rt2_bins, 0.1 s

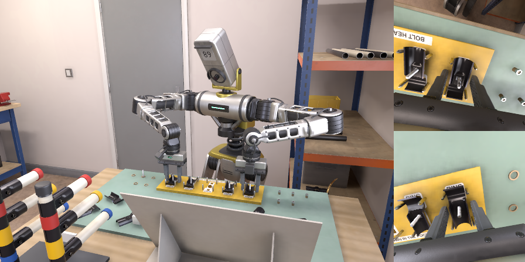R 433 -13 40, 0 0 -100, 35 -94 0, 44. L 322 287 42, 0 0 -100, -34 94 0, 44. Base. Camera 1233 743 582, -75 -59 -29, -61 79 -2

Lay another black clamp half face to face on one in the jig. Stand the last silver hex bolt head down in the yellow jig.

0 128 128 134 128 128 128 153 128 129 134 128 128 128 153 128 128 128
